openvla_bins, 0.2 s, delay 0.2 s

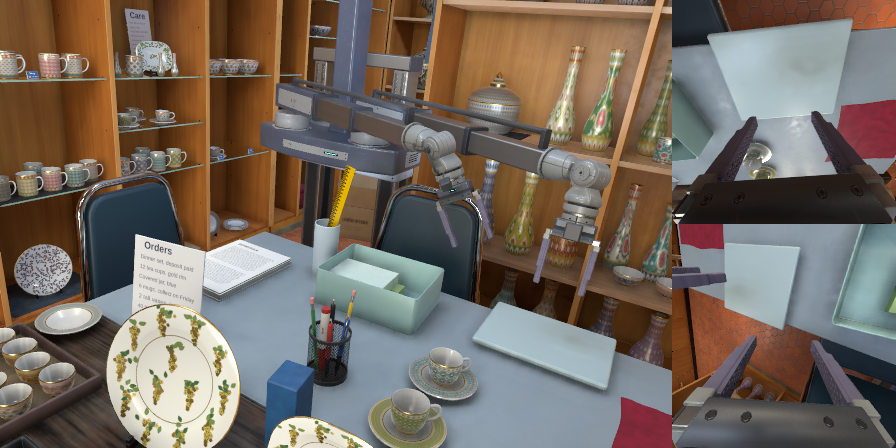R 333 34 1244, 34 94 8, -83 26 50, 80. L 482 128 1091, -21 97 14, 84 25 -48, 80. Camera 617, 8 -93 -35

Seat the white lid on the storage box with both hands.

127 144 134 129 127 131 255 127 143 133 129 128 127 255
